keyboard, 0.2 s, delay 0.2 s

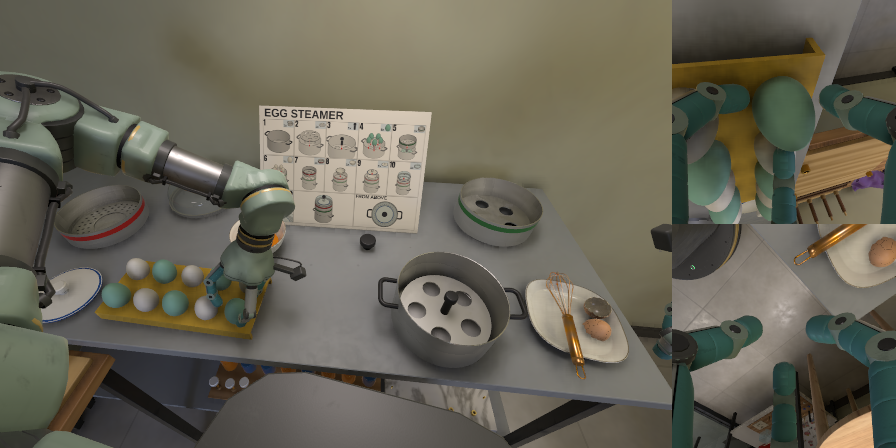R 415 348 150, 0 100 0, 98 0 18, 36, tips 0 -26 146, 22 13 147, -22 13 147. L -190 507 297, -34 90 -26, 45 -9 -89, 55, tips 0 36 146, 31 -18 147, -31 -18 147. Base. Head 14 44. Camera 565, 0 70 72, 100 0 0

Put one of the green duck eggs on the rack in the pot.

R> x1 L> x10 thumb 0 -5 0 index -5 3 0 middle 5 3 0
